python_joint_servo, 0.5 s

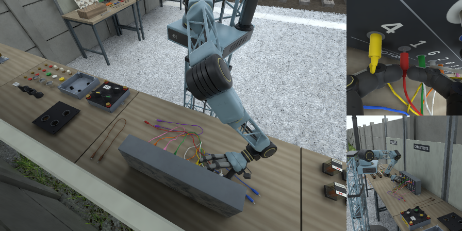R joints -40 95 41 88 62 -100 16, 486 496 61, 82 -34 -45, 14 -65 75, 5, tips 0 -15 159, 30 94 176, 0 14 161, -30 95 176. Torso joints 821. Camera 781 546 855, -43 -45 -78, -70 71 -3
arm.servo_j([-0.692, 1.653, 0.713, 1.528, 1.084, -1.750, 0.282])
arm.gripper.move(0.005)
arm.move_thumb(0.000, -0.015, 0.159)
arm.move_index(0.030, 0.094, 0.176)
arm.move_middle(0.000, 0.014, 0.161)
arm.move_ring(-0.030, 0.095, 0.176)
torso.move(0.821)

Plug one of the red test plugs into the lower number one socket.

arm.servo_j([-0.690, 1.654, 0.710, 1.510, 1.081, -1.746, 0.280])
arm.gripper.move(0.000)
arm.move_thumb(0.000, -0.011, 0.154)
arm.move_index(0.030, 0.111, 0.167)
arm.move_middle(0.000, 0.005, 0.155)
arm.move_ring(-0.030, 0.112, 0.167)
